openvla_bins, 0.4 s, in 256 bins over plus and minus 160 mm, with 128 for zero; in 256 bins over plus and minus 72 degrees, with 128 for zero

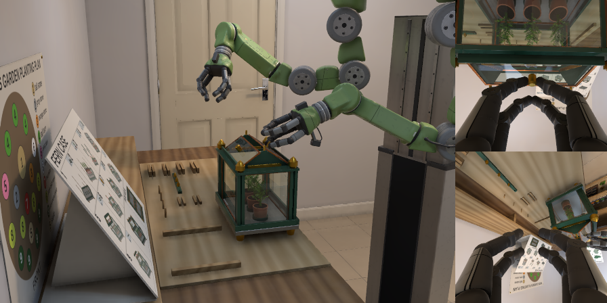R -54 -186 1479, -23 90 -37, 93 9 -35, 24, tips 18 -20 146, 18 20 146, -18 20 146, -18 -20 146. L 113 -38 1233, -89 43 -11, 24 25 -94, 9, tips 19 14 146, 18 -11 146, -18 -3 146, -18 8 146. Base. Camera 550, -1 -96 -27

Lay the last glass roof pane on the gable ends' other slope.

128 128 128 128 128 128 48 128 128 128 128 128 128 128 128 128 128 128 128 129 129 129 128 128 128 0 128 128 128 128 128 128 128 128 128 128 128 128 128 128 128
